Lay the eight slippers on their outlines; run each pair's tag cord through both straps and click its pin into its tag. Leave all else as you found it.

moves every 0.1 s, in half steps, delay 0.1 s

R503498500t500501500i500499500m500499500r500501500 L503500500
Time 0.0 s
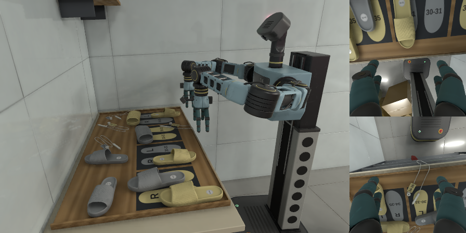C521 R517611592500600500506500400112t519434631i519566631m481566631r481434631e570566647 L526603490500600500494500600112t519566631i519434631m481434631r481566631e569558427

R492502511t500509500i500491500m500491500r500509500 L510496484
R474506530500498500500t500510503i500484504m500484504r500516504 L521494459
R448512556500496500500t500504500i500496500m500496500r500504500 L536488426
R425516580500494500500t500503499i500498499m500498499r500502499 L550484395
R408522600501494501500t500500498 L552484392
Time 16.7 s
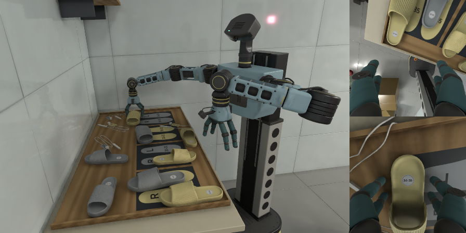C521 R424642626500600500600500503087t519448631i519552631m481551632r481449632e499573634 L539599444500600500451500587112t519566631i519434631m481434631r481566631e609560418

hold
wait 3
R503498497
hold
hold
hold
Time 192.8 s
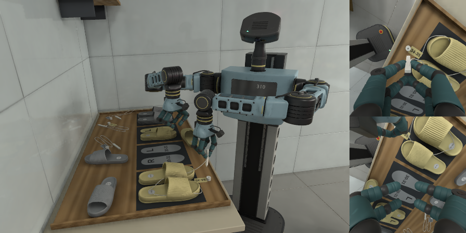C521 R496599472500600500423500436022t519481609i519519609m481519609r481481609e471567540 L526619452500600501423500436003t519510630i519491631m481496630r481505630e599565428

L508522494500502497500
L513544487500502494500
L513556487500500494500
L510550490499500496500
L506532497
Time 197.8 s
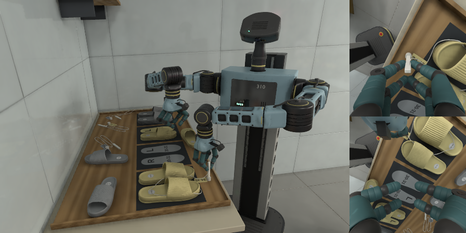C521 R496599472500600500423500436022t519481609i519519609m481519609r481481609e471567540 L528632450503600501423503437006t519512630i519490631m481494631r481506630e599571427

Lt500509500i500490500m500487500r500512500
Lt500512501i500489500r500512501
Lt500506501i500492500m500489500r500510501
Lm500494500
Lt500498500i500499500r500503500
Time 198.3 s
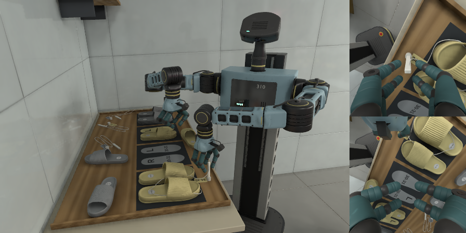C521 R496599472500600500423500436022t519481609i519519609m481519609r481481609e471567540 L528632450503600501423503437027t519523631i519479631m481481631r481518631e599571427

hold
hold
L503480500r500501500
L503458500
L501432501
L503418503
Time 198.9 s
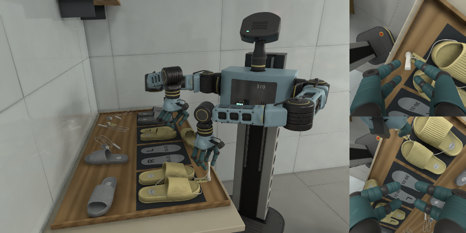C521 R496599472500600500423500436022t519481609i519519609m481519609r481481609e471567540 L528628450503600501423503437026t519521631i519479631m481479631r481521631e599569427

L503422503
L504436501
L503462500
hold
hold
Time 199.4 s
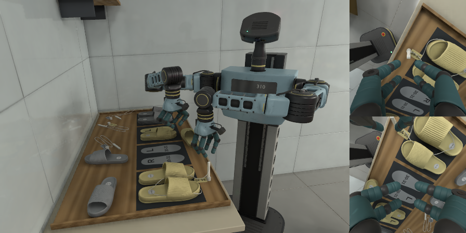C521 R496599472500600500423500436022t519481609i519519609m481519609r481481609e471567540 L528615450503600501423503437026t519521631i519479631m481479631r481521631e599563427

hold
hold
R487498516500518500500t500501500i500498499m500499500r500502499 L504474501
R471498533500540500500t500504497i500493496m500494497r500507496 L508448497
R447498557500568500500t500502499i500497499m500498499r500503498 L530420487
R429498576500588500500t500505497i500493496m500493496r500507496 L555412475
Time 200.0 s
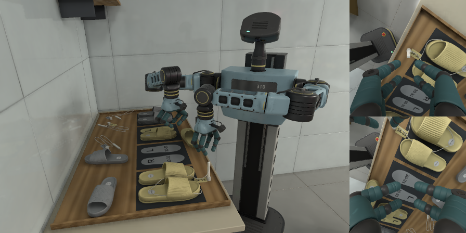C521 R494599474500600500418500443019t519482609i519518608m481518608r481483608e471567543 L528612450503600501423503437026t519521631i519479631m481479631r481521631e599561428

R415498587500602500500t500499502i500502502m500501502r500498502 L590430456500500503500
R411498592501610501500 L615458442
R411498592501612501500 L633482432
R411498592501614501500 L639494429500500500500
R411498592501614501500 L636500432500500500500
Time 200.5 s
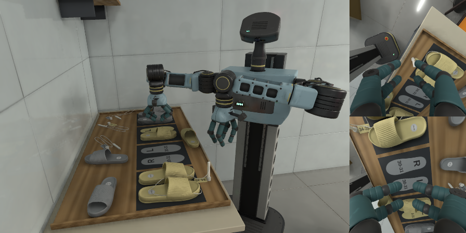C521 R477599491501600499401501511017t519483609i519516608m481516609r481484609e475566564 L545599441501600501423501437026t519521631i519479631m481479631r481521631e617557418

R411498592501614501500 L627500439
R411500592501614501500e532498559 L604500451500500500500
R411500592501614501500e529502548 L579500462
R408500592501614501500e526504539 L546502478
R406500593501614501500 L524502490
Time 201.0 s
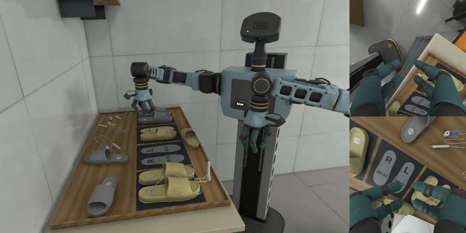C521 R458599510501600499441501581018t519483609i519517609m481517609r481483609e482565579 L569599429499600500423500437026t519521631i519479631m481479631r481521631e642559413

R405500595501614501500
R406498596501614501500
R406498596501614501500
R409498593501612501500
R411498592501610501500
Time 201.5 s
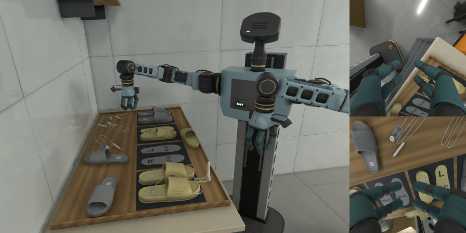C521 R438599529501600499520501598018t519483609i519517609m481517609r481483609e486565585 L571599428500600500423500437026t519521631i519479631m481479631r481521631e645560413

R415498585501604501500e490502487
R432498570503588503500e487506485
R450500552503564503500
R471498530503538503500
R487498513501518501500
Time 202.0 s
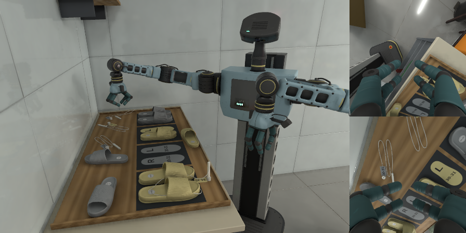C521 R422599545500600499575500566018t519483609i519517609m481517609r481483609e485565583 L571599428500600500423500437026t519521631i519479631m481479631r481521631e645560413

hold
hold
hold
hold
B496497501
B489492503
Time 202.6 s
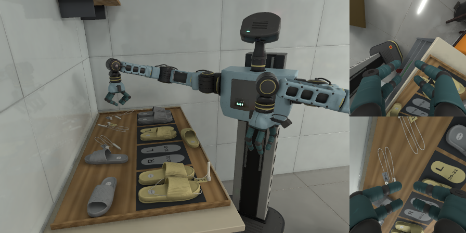C521 R419599547500600500583500556018t519483609i519517609m481517609r481483609e484565582 L571599428500600500423500437026t519521631i519479631m481479631r481521631e645560413

B480486506
B473480508
B466475509
R501500504 B460471511
B454467512
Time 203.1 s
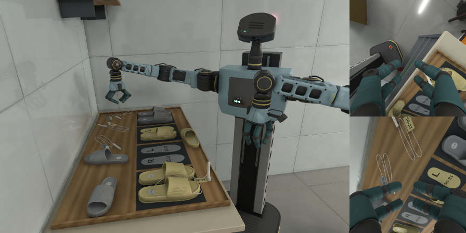C521 R418599557500600500581500558018t519483609i519517609m481517609r481483609e482565594 L572599441500600500424500435026t519521631i519479631m481479631r481521631e646560428

B450463514
B447461515
B445459515
B444459515
B444459515
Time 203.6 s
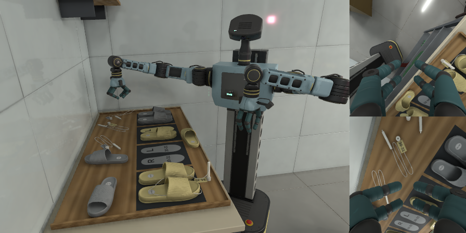C521 R412599581500600500578500562018t519483609i519517609m481517609r481483609e475565621 L573599473500600500427500431026t519521631i519479631m481479631r481521631e647560464

B446460515
B448462515
B452465514
B457468512
B463473510
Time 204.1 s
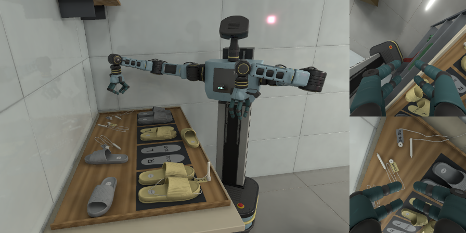C521 R405600606500600500575500566018t519483609i519517609m481517609r481483609e466565649 L572599507500600500431500427026t519521631i519479631m481479631r481521631e647560502

B469478508
B476483506
B484488504
B493494502
hold
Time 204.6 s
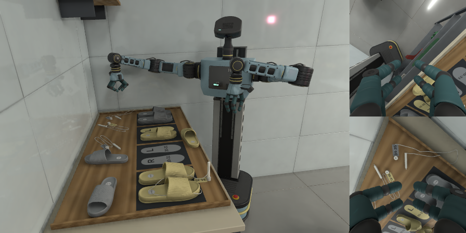C521 R401599619500600500573500568018t519483609i519517609m481517609r481483609e460565664 L570599525500600500433500425026t519521631i519479631m481479631r481521631e645560522

hold
hold
hold
hold
hold
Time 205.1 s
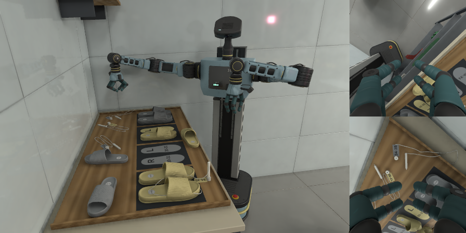C521 R401599619500600500573500569018t519483609i519517609m481517609r481483609e460565664 L570600524500600501433500425026t519521631i519479631m481479631r481521631e645560522

hold
hold
hold
hold
R504518499 L525498494
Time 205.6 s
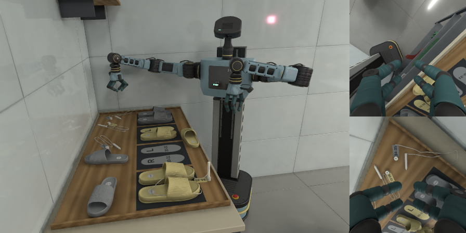C521 R401599619500600500573500569018t519483609i519517609m481517609r481483609e460565664 L570599525500600500433500425026t519521631i519479631m481479631r481521631e645560522

R504542496 L551500482
R506576489500498500500 L587500468
R507598484 L614500458
R507612487500498500500 L630500453
R506610491 L628500455
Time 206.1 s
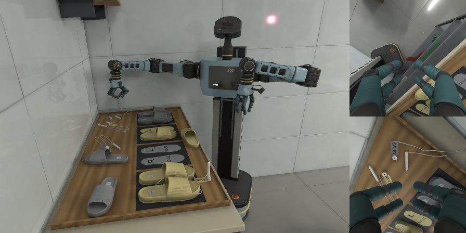C521 R401613617500600500572500569018t519483609i519517609m481517609r481483609e460565665 L584599519499600500433500425026t519521631i519479631m481479631r481521631e656561526

R504594496 L608500463499500499500
R504570499 L582500474
R501540501 L549498484
hold
R501504501
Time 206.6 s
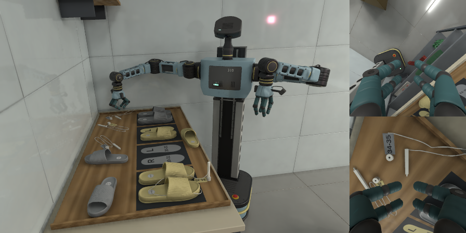C521 R402629616500600500572500569018t519483609i519517609m481517609r481483609e460566665 L602599512500600500433500425026t519521631i519479631m481479631r481521631e673564535

L503500500
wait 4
R503496500
hold
hold
R501498501
hold
